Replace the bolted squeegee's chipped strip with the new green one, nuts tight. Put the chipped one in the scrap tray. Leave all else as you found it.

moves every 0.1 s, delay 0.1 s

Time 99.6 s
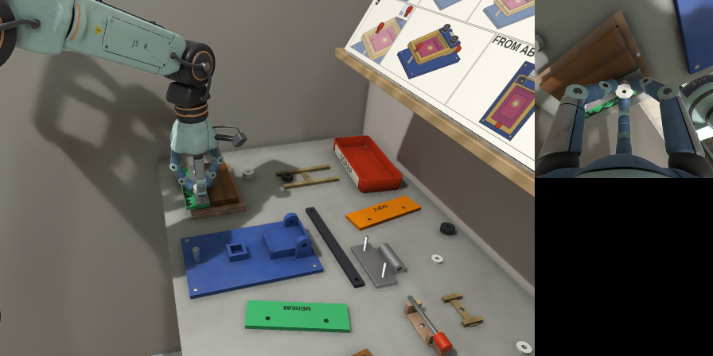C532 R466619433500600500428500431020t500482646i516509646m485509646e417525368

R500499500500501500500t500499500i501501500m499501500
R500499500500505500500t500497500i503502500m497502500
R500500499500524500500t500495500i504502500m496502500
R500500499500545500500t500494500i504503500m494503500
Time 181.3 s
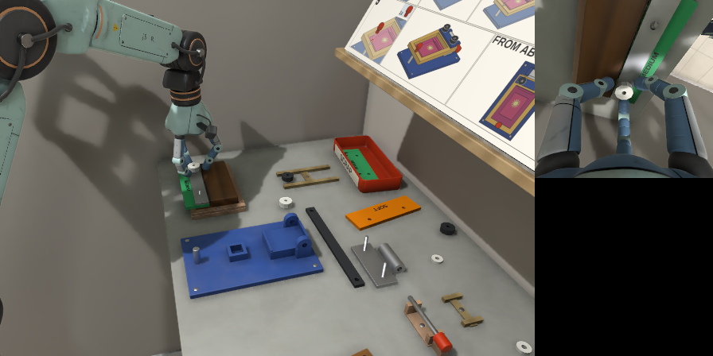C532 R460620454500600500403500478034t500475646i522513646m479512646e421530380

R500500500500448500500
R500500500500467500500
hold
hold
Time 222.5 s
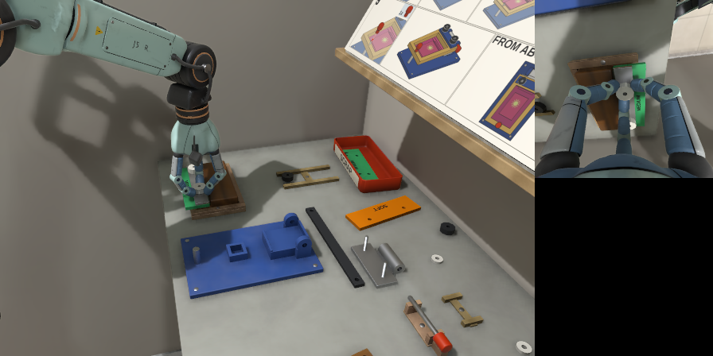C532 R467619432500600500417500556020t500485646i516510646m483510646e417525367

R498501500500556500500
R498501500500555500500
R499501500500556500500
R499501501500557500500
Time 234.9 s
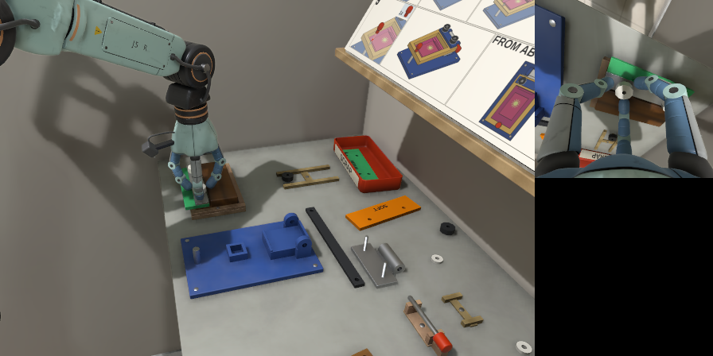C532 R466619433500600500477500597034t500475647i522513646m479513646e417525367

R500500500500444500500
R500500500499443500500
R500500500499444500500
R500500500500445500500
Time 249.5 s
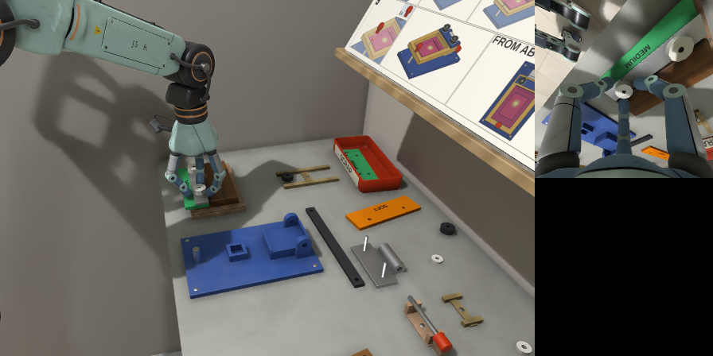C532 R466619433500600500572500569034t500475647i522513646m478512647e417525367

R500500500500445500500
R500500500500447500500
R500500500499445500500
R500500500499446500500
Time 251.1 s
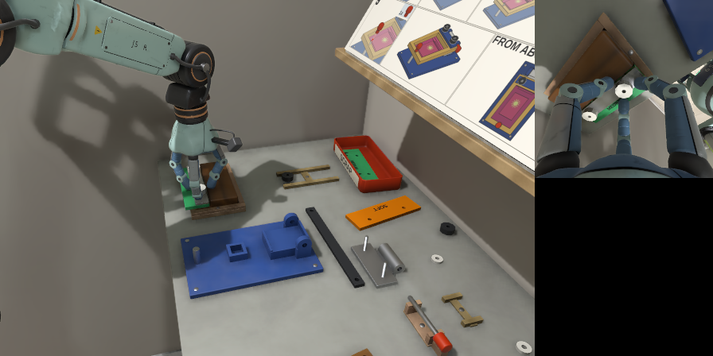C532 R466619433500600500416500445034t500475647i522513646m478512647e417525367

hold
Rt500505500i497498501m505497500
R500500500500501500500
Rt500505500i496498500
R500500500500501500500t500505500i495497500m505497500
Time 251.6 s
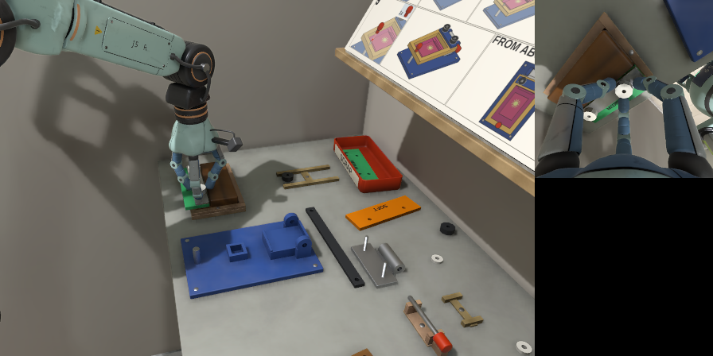C532 R466619433500600500416500446026t500479647i519511647m482510647e417525367

Rt500505500i495497500m505497500
R500500500500503500500t500501500i495497500m501500500
R500500500500515500500t500505498i494497497m506497497
R500501500500528500500t500513493i484491490m516491490
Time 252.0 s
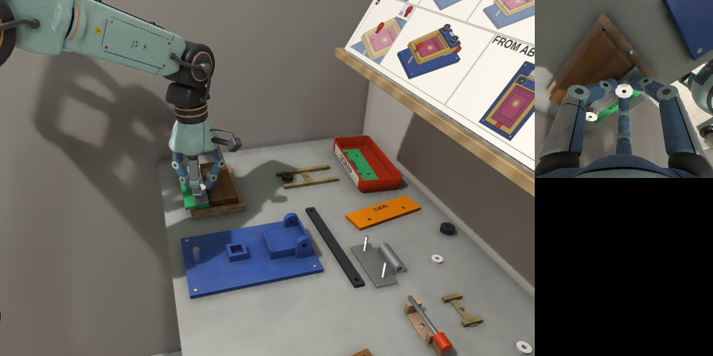C532 R466619433500600500411500455022t500481647i517510648m483510647e417525367

R500501500500533500500t500517491i481489487m521488487
R500500500500535500500t500517491i480489487m521488487
R500499500500534500500t500518491i478487486m523487486
R500499499500534500500t500520490i476486484m525486484
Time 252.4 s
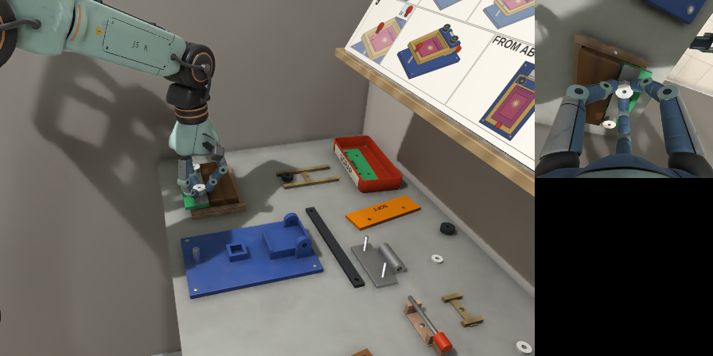C532 R466620433500600500400500504019t500483646i516509646m485508646e417525368

R499499499500534500500t500521489i475485483m526486483
R499499500500535500500
R499499500500535500500
R499499500500534500500
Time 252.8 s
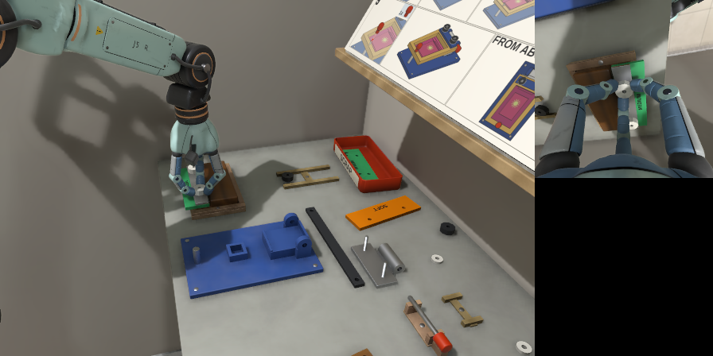C532 R466620433500600500413500549019t500483646i516509646m485508646e417525368

R499499500500533500500
R499499500500534500500
R499499500500535500500
R499499500501534500500
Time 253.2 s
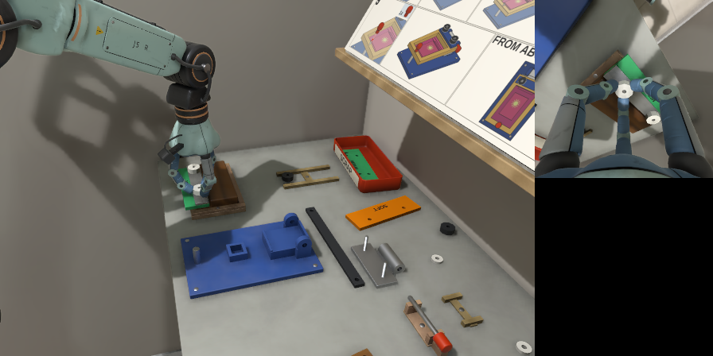C532 R466620433500600499454500589019t500483646i516509646m485508646e417525368

R499499500501534500500
R499499500500534500500
R499499500500534500500
R499499500500534500500
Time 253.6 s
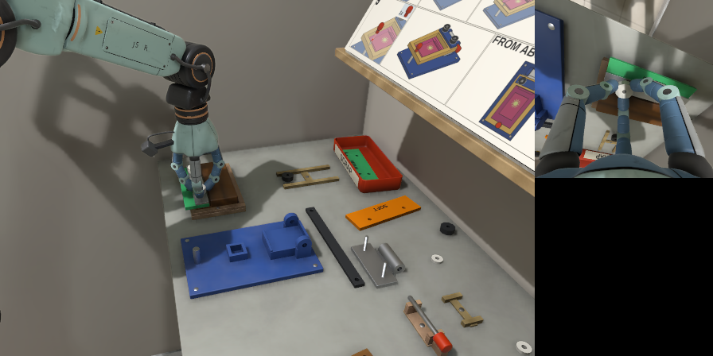C532 R466620433500600500504500600019t500483646i516509646m485508646e417525367

R499499500500534500500
R499499501500532500500
R499499501501520500500
hold
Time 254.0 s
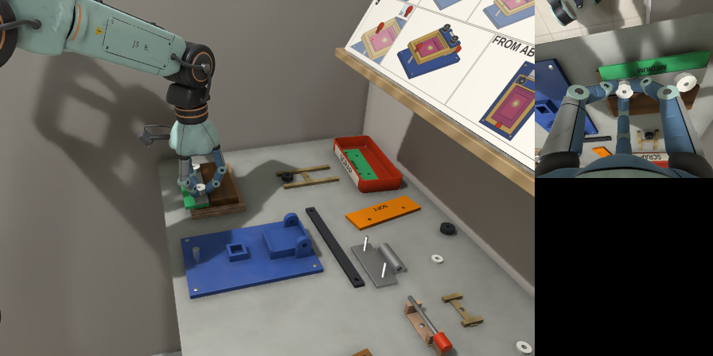C532 R466620433500600500545500589019t500483646i516509646m485508646e417525367

hold
R500499500500514500500
R500499500500529500500t500520489i475484482m526488483
R499499500500533500500t500518491i477485485m523489486
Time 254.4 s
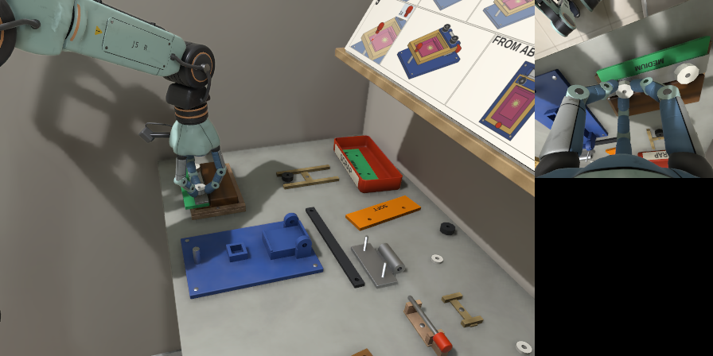C532 R466620433500600500564500577019t500483646i516509646m485508646e417525367

R499500500500534500500t500515493i481487488m520491489
R500500500500535500500t500517491i478486485m522489486
R500499500501534500500t500519489i475485483m525487484
R500499501501534500500t500520489i474485482m525487483
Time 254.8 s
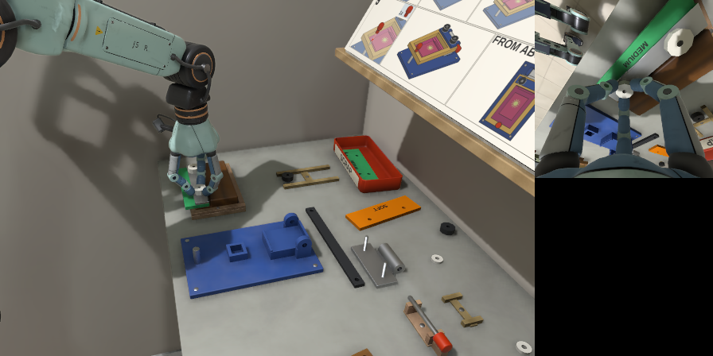C532 R466620433500600500594500534019t500483646i516509646m486509646e417525367

R500499501500534500500t500518491i477487485m523488486
R500500501500534500500t500514493i481489489m518491490
R500500500500534500500t500516492i478488487m520489488
R500499500500535500500t500518490i476486484m523487485
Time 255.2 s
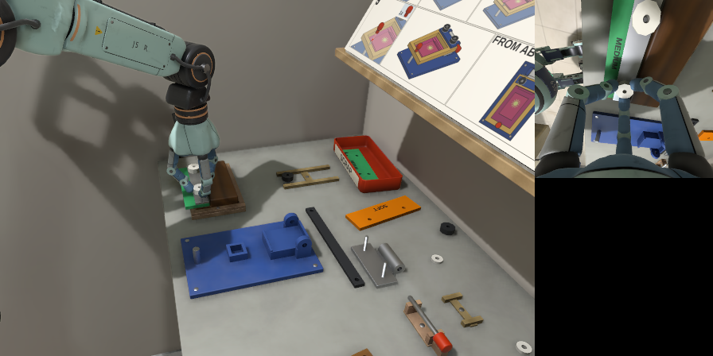C532 R466620433500600500599500484019t500483646i517509646m486510646e417525367

R500499501500535500500t500517491i476488485m520487487
R500499500500534500500t500515493i478490488m518488489
R500500500500534499500t500517491i475490485m519486487
R500500500500535499500t500519490i472489483m521483485
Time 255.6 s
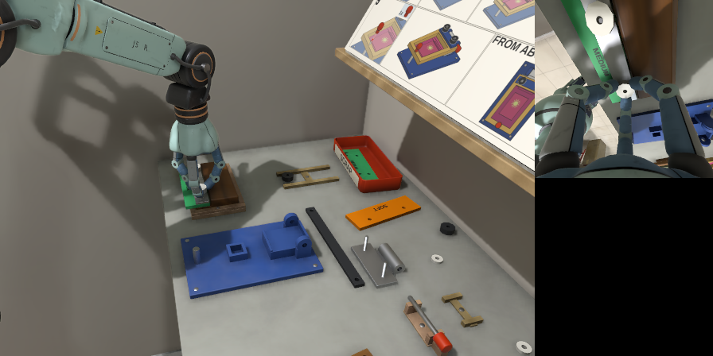C532 R466620433500600500577500437019t500483646i518505646m488512646e417525368

R500499500501535500500t500518491i473493485m519481486
R500499500501534500500t500514493i476498488m514481489
R500499500500535500500t500516491i473498486m515478486
R500499500500534500500t501518490i470497484m517476484
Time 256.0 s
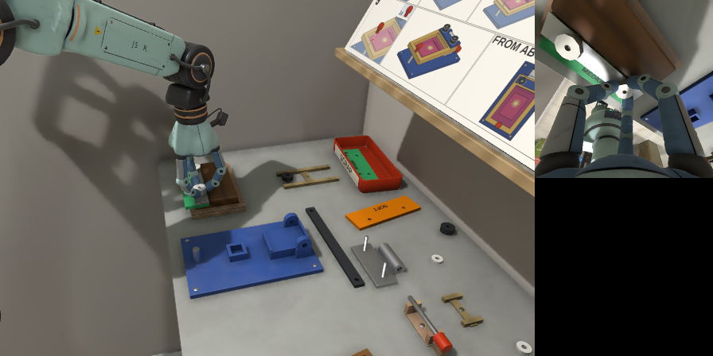C532 R466620433500600500541500409019t500483646i518503646m489514646e416525367

R500499499500535500500t501519490i468497483m518474483
R500499499500535500500t501519490i468498483
R500499499500533500500t501519490i468500483m517473483
R500499499500525500500t501519490i468501483m516471483
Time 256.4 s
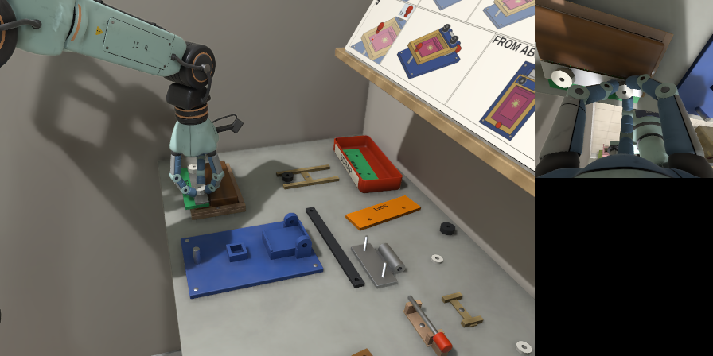C532 R466620433500600500485500401019t500483646i517502645m489514646e417525368

R499499499500517500500t501519489i467502482m516470482
R500500500500499500500t501520489i467503483
Rt501520489i467504483m515469482
Rt501519490i467504483m515468482
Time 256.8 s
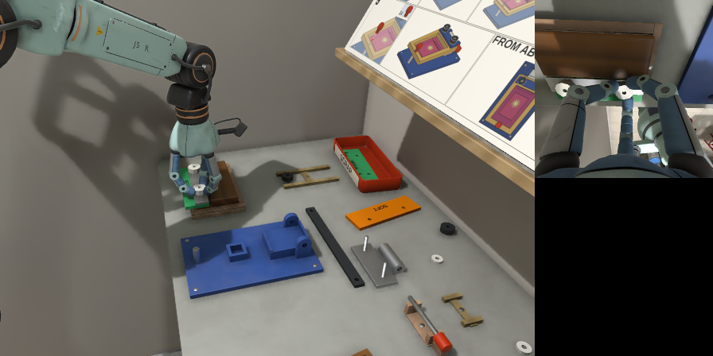C532 R466620433500600500480500402018t500484646i516503645m488514646e417525368

Rt501519489i467504483m516468481
Rt501519489
Rt501518491i470501484m518472482
Rt501508496i486500494m509486493
Rt500499500i501500500m500500501
Rt500497500i502502500m498501500
R499499500t500496500i503503500m495501500
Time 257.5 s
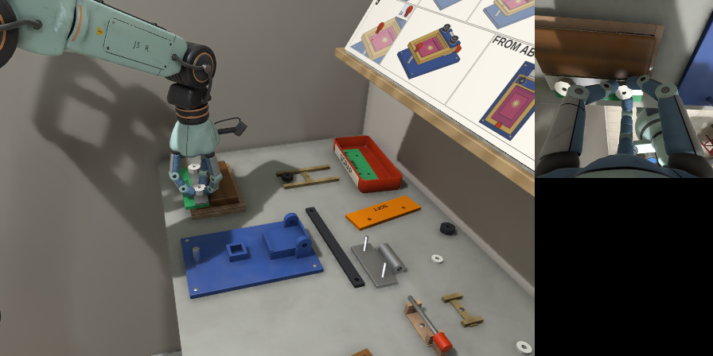C532 R466620433500600500480500402021t500482646i518503646m488515647e417525368

R500493500t500487500i510510500m486504499
R500484499t500481500i517515500m479506499
R498477498502500498500i514514500m484505500
R497473497505500495500t500491500i508508500m491502500
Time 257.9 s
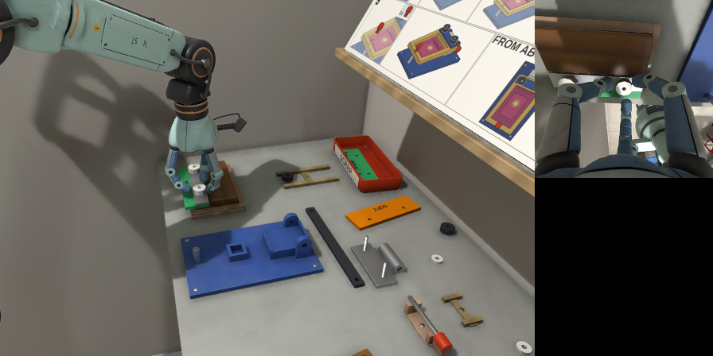C532 R466615433500600501479501402049t500467646i529513646m473518646e415524365

R495471493510500491500i501503501m497500501
R492470490514500488500
R491472489515500487500
R492473490516500487500i499500500
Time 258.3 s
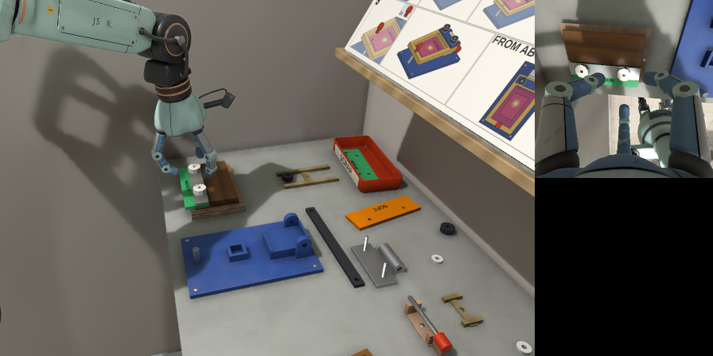C532 R464602430515597517481520404061t500462646i533519647m467520647e402519348

R493478492514500489500
R494482493511500492500
R497489496507500495500
hold
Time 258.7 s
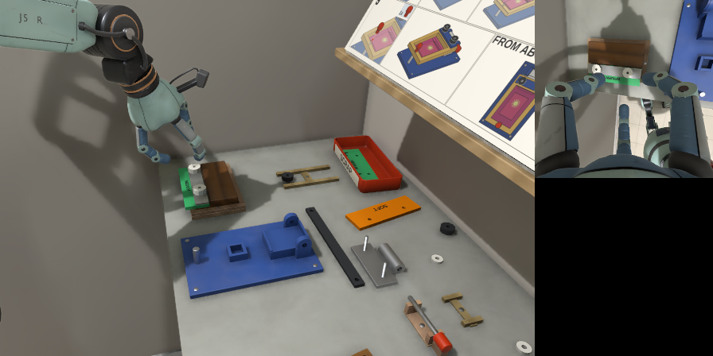C532 R462593428529590533485539409060t500462646i533519647m467519647e394519336

R500500500
hold
hold
hold
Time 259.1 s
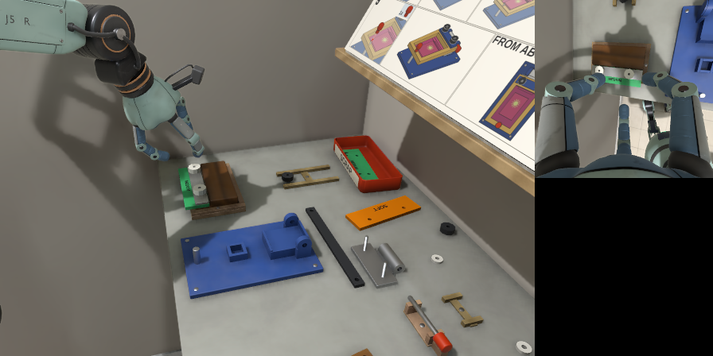C532 R461592427531588535486541410060t500462646i533519647m467519647e392519335

hold
hold
hold
hold
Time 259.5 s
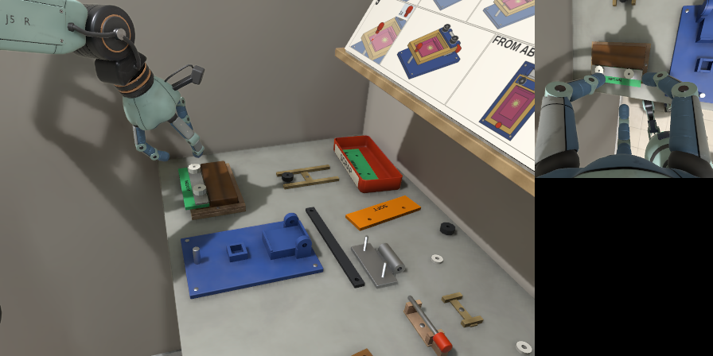C532 R461592427531588535486541410060t500462646i533519647m467519647e392519335

hold
hold
hold
hold
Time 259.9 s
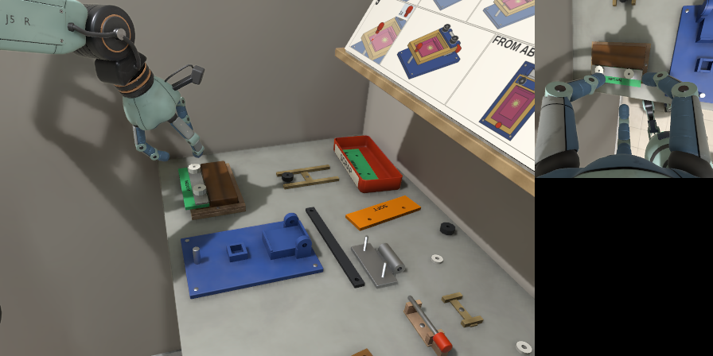C532 R461592427531588535486541410060t500462646i533519647m467519647e392519335

done
